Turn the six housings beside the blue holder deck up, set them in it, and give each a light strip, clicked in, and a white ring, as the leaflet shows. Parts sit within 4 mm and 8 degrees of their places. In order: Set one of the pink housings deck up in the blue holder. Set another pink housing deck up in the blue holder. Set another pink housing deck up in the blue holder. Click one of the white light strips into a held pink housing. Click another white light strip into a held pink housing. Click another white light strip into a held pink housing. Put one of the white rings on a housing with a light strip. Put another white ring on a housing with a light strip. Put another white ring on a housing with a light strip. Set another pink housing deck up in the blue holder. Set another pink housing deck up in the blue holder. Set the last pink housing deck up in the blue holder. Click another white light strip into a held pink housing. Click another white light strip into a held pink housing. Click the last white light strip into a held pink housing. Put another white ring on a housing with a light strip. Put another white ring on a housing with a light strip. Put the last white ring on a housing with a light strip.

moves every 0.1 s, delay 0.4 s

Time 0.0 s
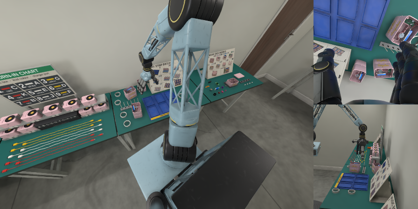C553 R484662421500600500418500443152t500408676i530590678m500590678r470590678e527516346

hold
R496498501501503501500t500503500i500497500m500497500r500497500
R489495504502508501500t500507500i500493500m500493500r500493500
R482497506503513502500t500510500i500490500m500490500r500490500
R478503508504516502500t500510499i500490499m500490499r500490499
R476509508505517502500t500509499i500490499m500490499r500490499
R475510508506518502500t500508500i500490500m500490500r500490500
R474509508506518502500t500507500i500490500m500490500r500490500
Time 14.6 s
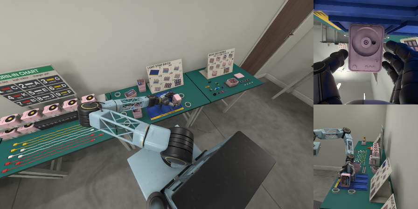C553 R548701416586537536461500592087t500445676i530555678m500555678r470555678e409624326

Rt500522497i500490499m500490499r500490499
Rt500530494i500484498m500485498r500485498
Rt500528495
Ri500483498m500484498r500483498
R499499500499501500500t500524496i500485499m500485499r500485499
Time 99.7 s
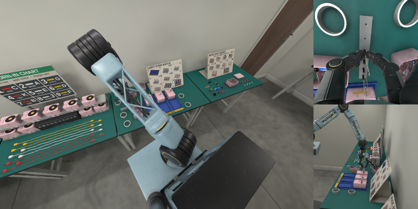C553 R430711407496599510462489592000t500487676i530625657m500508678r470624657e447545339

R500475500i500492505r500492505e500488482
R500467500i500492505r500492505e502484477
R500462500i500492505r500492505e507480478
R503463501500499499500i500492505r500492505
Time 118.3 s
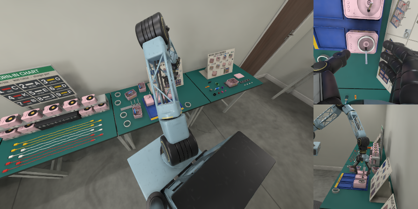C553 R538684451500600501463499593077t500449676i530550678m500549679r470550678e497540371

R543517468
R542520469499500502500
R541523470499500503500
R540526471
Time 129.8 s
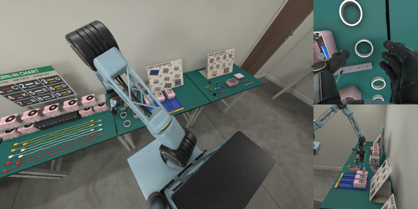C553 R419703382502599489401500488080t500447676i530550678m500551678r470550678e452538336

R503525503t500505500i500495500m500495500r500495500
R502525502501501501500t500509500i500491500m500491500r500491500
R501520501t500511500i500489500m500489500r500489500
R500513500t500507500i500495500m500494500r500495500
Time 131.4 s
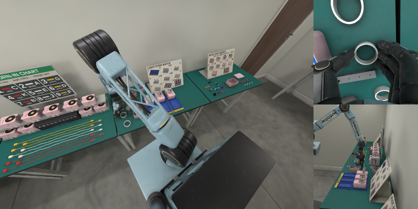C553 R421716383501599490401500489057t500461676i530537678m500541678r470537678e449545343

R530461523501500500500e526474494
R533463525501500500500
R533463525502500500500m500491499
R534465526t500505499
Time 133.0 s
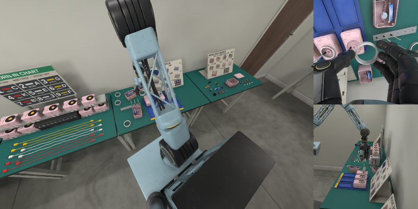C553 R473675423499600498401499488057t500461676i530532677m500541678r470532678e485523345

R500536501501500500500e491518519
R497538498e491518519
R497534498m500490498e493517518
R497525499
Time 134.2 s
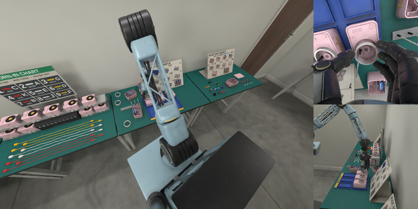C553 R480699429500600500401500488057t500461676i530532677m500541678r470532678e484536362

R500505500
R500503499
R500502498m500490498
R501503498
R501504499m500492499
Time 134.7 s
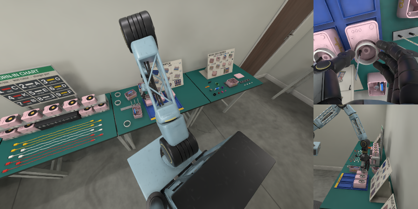C553 R480702429500600500401500488057t500461676i530532677m500541678r470532678e484537363

R500503500t500502500m500498500
Rt500499500m500501500
Ri500501500r500501500
Rt500499500i500502500m500501500r500502500
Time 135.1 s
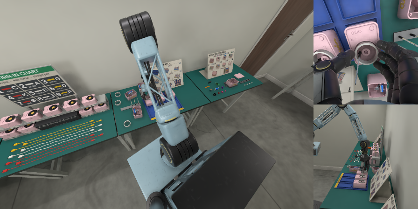C553 R480703429500600500401500488057t500461676i530533677m500541678r470533678e484538363

Rt500499500m500502500
Rt500497500i500504500m500504500r500504500
Rt500493500i500509500m500509500r500509500
Rt500494500i500509500m500509500r500509500
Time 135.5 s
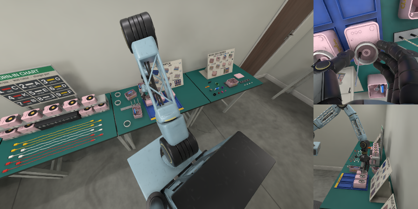C553 R480703429500600500401500488059t500460676i530533677m500542678r470533678e484538364

Rt500496500m500508500
Rm500501500r500505501
Ri500502501m500497500r500504501
Rm500495500
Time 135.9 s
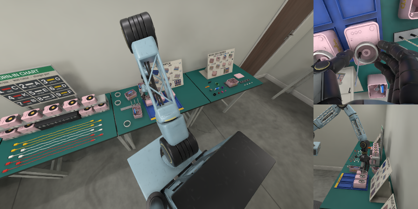C553 R480703429500600500401500488068t500456676i530539677m500547678r470539678e484538364

Rm500495500
Rm500496500r500503500
hold
hold
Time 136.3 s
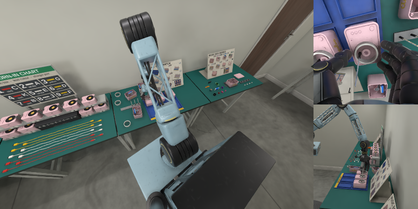C553 R480703429500600500401500488073t500453676i530544678m500549678r470544678e484538364

R500499500
R500496500e498496500
R500491500r500500501e498491500
R500485500r500499500e499486500
R500481500r500498500e500481500
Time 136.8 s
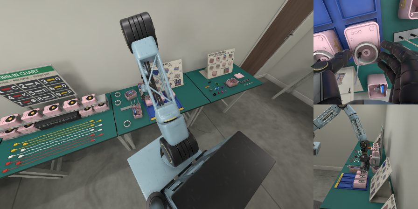C553 R480703429500600500401500488068t500453676i530545678m500545678r470546678e484538364

R500476500e501477499
R500472500e501475497
R501475500e500477498
R500477500e500478499
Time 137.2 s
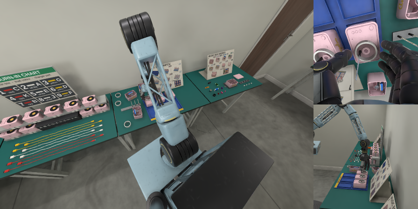C553 R480703429500600500401500488068t500453676i530545678m500545678r470546679e484538363

R500480500e500480501
R500479500e500479500
R500478500e500479500
R500479500e500479500
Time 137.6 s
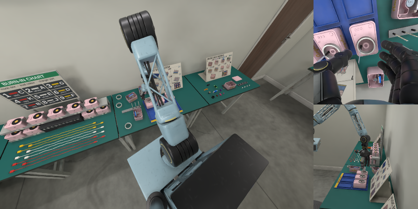C553 R480701429500600500401500488068t500453676i530545678m500545678r470545678e484536363

R500479500e500479500
R500479500e500479500
R500479500e500479501
R500479500e500479501
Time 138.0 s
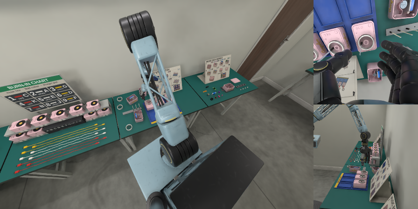C553 R480701429500600500401500488068t500453676i530545678m500545678r470545678e484537363

R500478500e500478500
R500478500e500478500
R500478500e500478500
R500479500e500479500
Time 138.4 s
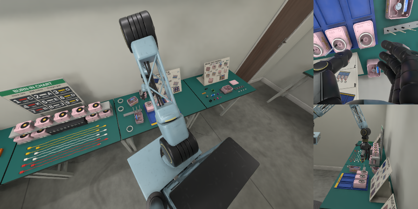C553 R480702429500600500401500488068t500453676i530545678m500545678r470545678e484536363

R500479500e500480500
R500479500e500479500
R500479500e500479501
R500479500e500479501
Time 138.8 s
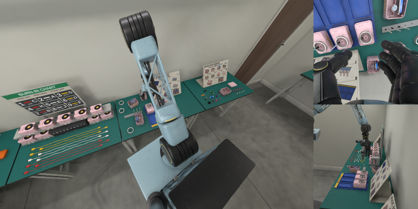C553 R480701429500600500401500488068t500453676i530545678m500545678r470545678e484537363

R500479500e500479500
R500480500e499480500
R500484500e499482503
R500490500e499487504
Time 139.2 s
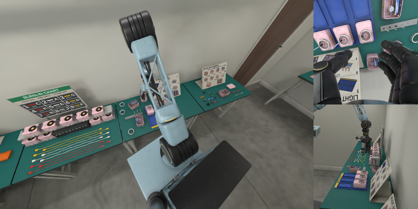C553 R480702429500600500401500488068t500453676i530545678m500545678r470545678e484536363

hold
R501499500
hold
hold
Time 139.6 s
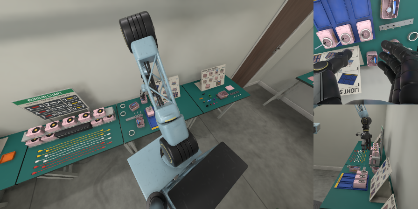C553 R480703429500600500401500488068t500453676i530545678m500545678r470545678e484537364

hold
R489503502502505500500t500499500i500501500m500501500r500501500
R479509504503511500500t500495500i500504500m500504500r500504500
R469520506505515500500t500492500i500508500m500508500r500508500
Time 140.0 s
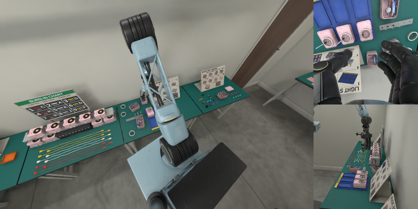C553 R480703429500600500401500488068t500453676i530545678m500545678r470545678e484538364

R464529509506517500500t500489500i500510500m500510500r500510500
R464535509506518499500t500489500i500511500m500511500r500511500
R463535509507519499500
R462535508507519499500m500504500e448538491
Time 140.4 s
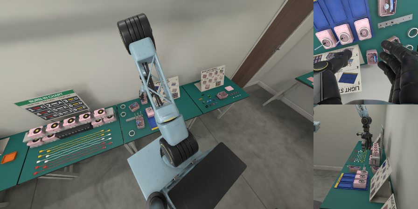C553 R475706430500600503400500498072t500451676i530547678m500547678r470547678e477542364

R462535508507519498500
R463535508506518498500
R462535508506518497500
R464535509506518497500
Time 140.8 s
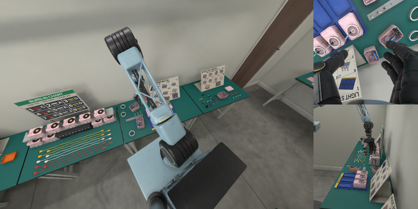C553 R460720434503599511403500525094t500441676i530558678m500558678r470558678e458556363

R463535508506518497500
R463534509506518496500e459559476
R464533509506517496500e469556482
R470533508505515497500e478553488
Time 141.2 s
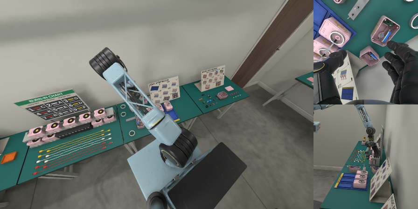C553 R447733438509598517412501547096t500439676i530559678m500559678r470559678e441571358

R477533506504512497500e484550490
R487523503e491533494
R494509501501502500500
R500500501501500501500
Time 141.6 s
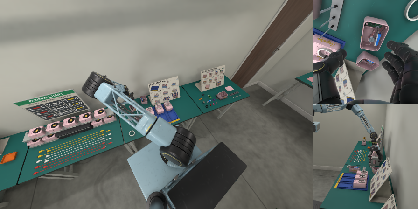C553 R430748442521596520429501571096t500439676i530559678m500559678r470559678e422601348

R502500500
hold
R501509500
R504521501500500499500t500502500m500499500r500499500
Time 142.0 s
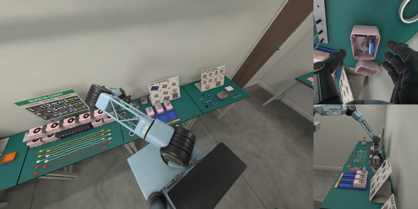C553 R425756443525595520436500577096t500439676i530559678m500559678r470559678e419610347

R505530502t500506500i500496500m500496500r500496500
R502531501t500509500i500493500m500492500r500493500
R501526500501499500500t500511500i500490500m500489500r500490500
R501518499i500490500m500495500r500490500
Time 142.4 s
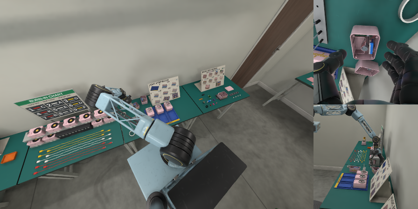C553 R425757444525595521435500576096t500439676i530559678m500559678r470559678e419611347

R500509500t500499500i500495500m500495500r500495500
Rt500502500i500499500m500498500r500499500
Rt500514498i500494499m500493499r500494499
Rt500526496i500489499m500488499r500489499
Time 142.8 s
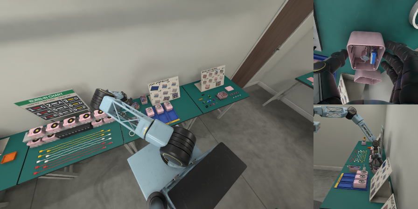C553 R427770444526594522435501576080t500448676i530551678m500551678r470551678e420623349

Rt500530494i500485498m500485498r500485498
Rt500528495r500486499
R500499500t500526495
R500492500t500524496i500486499
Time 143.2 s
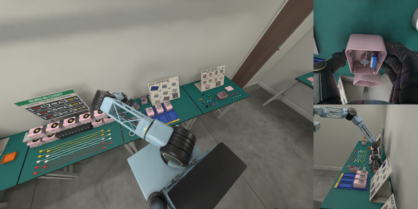C553 R427772444526594522435500576076t500450676i530549678m500549678r470549678e420623349

R500483500i500487499m500486499r500487499
R500467501t500523497m500487499
R500454500t500522497r500488499e498463493
R500446499499501500500i500488499e499457490
R500447497498501501500e502457493
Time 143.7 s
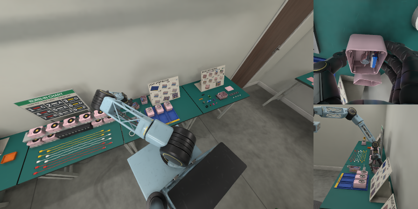C553 R427769444525594522435500576076t500450676i530549678m500549678r470549678e420620349

R500453495497501503500e507456497
R500460492495502505500e513456503
R501469486493503508500e519457511
R501476482491503510500e526457517
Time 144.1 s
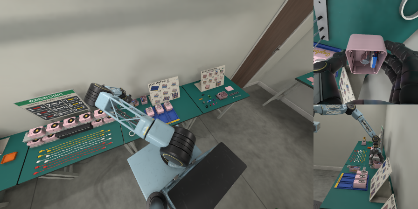C553 R426751444525594521435500576076t500450676i530549678m500549678r470549678e419608346

R501484478489503513500e532460524
R501490476488504515500
R501493475487504516500
R501495474487504516500
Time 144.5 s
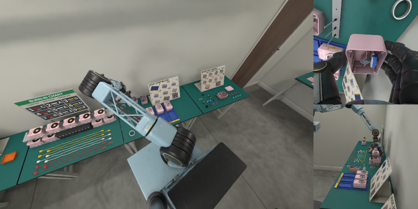C553 R426735438515598512437500578076t500450676i530549678m500549678r470549678e427585349

R501496474488504516500
R501498474488505516500
R501501474488505517500
R501504474488504518500
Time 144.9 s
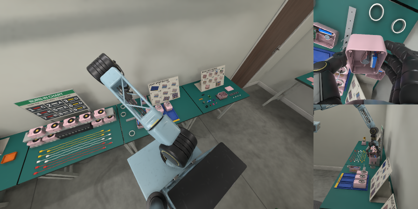C553 R426732427494600496442500581076t500450676i530549678m500549678r470549678e443571361

R502506473488504518500e550504536
R502507473489504517500
R501509473489504518500
R501511473490504518500
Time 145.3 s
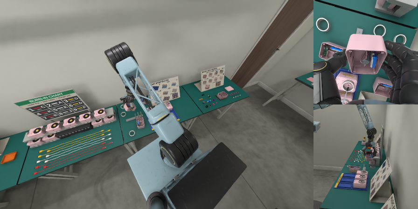C553 R426732417474595483446500584076t500450676i530549678m500549678r470549678e457567370

R502514474490505518500
R501516473490505518500
R501518472490505519500e545545531
R501519473491504519500e543551528
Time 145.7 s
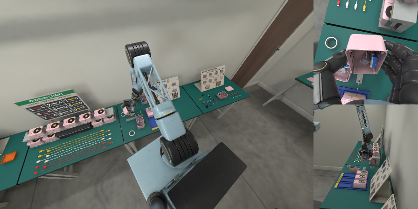C553 R426735405451583472451500587076t500450676i530549678m500549678r470549678e477569384

R501522473491504519500e541556525
R501523473491505518500e542563522
R501526475492505517500e536565517
R501527478494504515500
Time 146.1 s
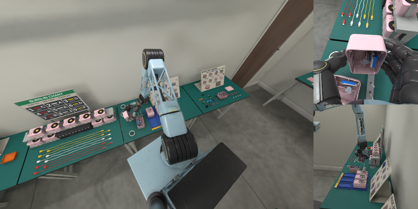C553 R425742392428561466457500590076t500450676i530549678m500549678r470549678e500588400

R500529485496502510500
R500528493498501505500
R500519497
hold
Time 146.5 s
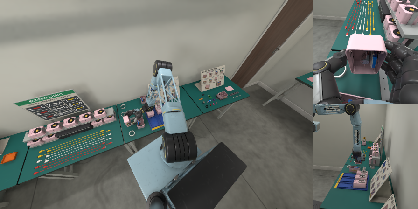C553 R425752381415539465462500592076t500450676i530549678m500549678r470549678e513613407

hold
R501500500
hold
hold
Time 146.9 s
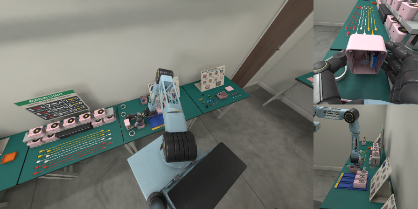C553 R425760379413534465462500593076t500450676i530549678m500549678r470549678e516624407

R500500500
R500503500
R500505500
R500505500500501500500
R500505500
R500505499
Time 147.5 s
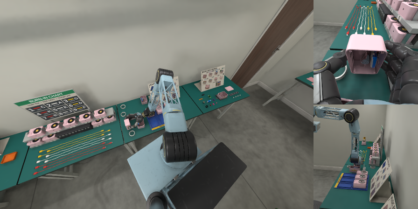C553 R425760379413534465463500593076t500450676i530549678m500549678r470549678e516624407

R500506500
R500506500
R500506499
R500499500
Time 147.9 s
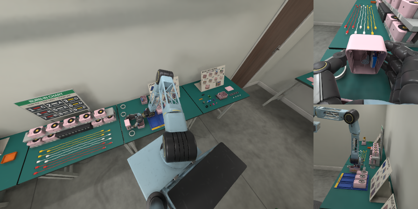C553 R425762380413534466463500593076t500450676i530549678m500549678r470549678e516627407

hold
R500500500
hold
hold
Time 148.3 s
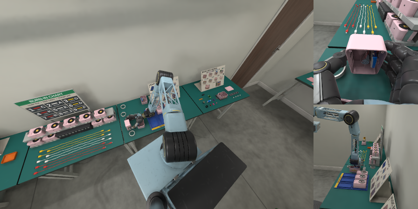C553 R424764380412534466463500593076t500450676i530549678m500549678r470549678e516628407

hold
R500499500t500515498i500492499m500491499r500492499
Rt500504500i500498500m500497500r500498500
Rt500499500i500501500m500501500r500501500
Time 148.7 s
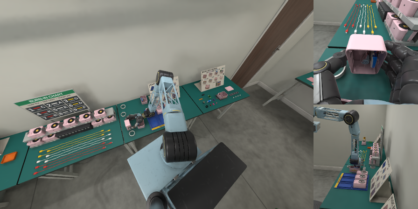C553 R425763379413534466463500593076t500450676i530549678m500549678r470549678e516628407

hold
Ri500501500m500501500r500501500
R500499499501500500500t500499500i500501500m500501500r500501500
R499499499502500497500t500497500i500504500m500504500r500504500
R499499499502500494500t500492500i500507500m500507500r500507500
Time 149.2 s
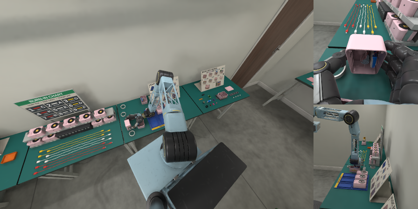C553 R425763379413534466463500593080t500447676i530551678m500550678r470550678e516628407

R498498499504500489500t500489500i500510500m500510500r500510500
R497497500506500484500t500492500i500507500m500507500
R496496499507500482500
R496497498508500481500
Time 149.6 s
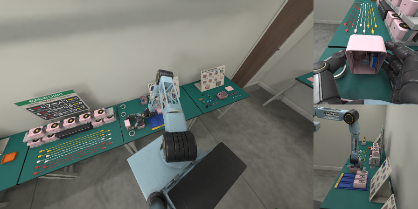C553 R424763379414538466463500593086t500445676i530554678m500554678r470554678e515625407

R496497498508500481500e467459489
R496497498508500481500
R496497497507500480500
R495497498507499480500
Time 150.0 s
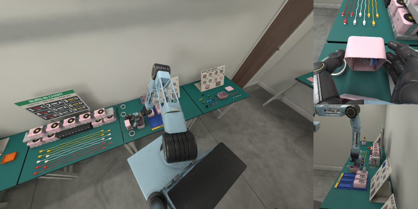C553 R424763379426561471464500593100t500437676i530561678m500560678r470561678e506610405

R495497498508499481500
R495498498508500481500
R495499497508500480500
R494499498508500480500
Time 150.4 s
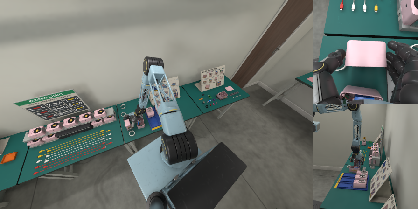C553 R422762379445581478464500593100t500437676i530561678m500560678r470561678e491595399

R494498498508500481500
R495499498508500481500
R495499498508500481500
R494500498508500480500
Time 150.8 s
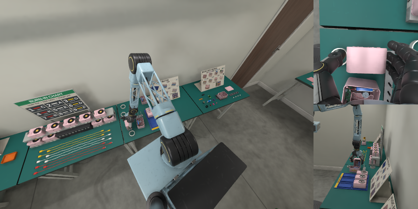C553 R421762378469594488463500593100t500437676i530561678m500560678r470561678e471584388

R494499498508500480500
R495500498507499480500
R494501498507499481500e468513479
R494501499508500481500e465515476
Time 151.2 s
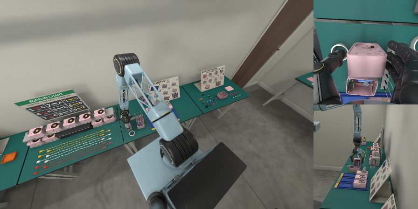C553 R420761378495600499464500593100t500437676i530561678m500560678r470561678e457581378

R494501497508500481500e465517475
R495501498508500481500
R495502499508500481500
R495502498508499481500
